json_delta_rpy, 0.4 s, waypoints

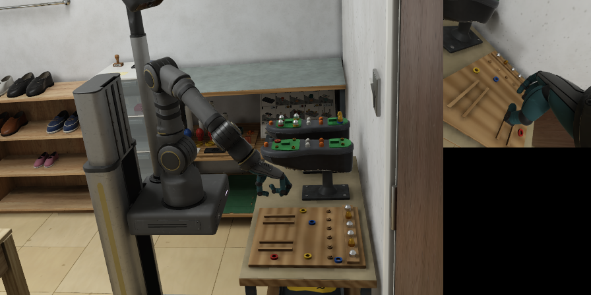R 376 -205 120, 2 1 -100, 100 -5 2, 16, tips 14 19 90, 14 59 92, 5 37 62. Base. Camera 515 -1448 790, -20 90 -38, 98 17 -11

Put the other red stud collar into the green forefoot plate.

{"arm": {"position": {"x": 1.9, "y": -125.2, "z": -75.0}, "rotation": {"roll": -0.3, "pitch": -0.1, "yaw": 3.4}, "grip": 0.18, "thumb": {"thumb_x": 0.1, "thumb_y": -0.1, "thumb_z": 0.0}, "index": {"index_x": -0.1, "index_y": -0.6, "index_z": -0.1}, "middle": {"middle_x": 0.0, "middle_y": 0.0, "middle_z": 0.1}}, "base": {"forward": 0.0, "left": 0.1, "turn_left": 0.0}}
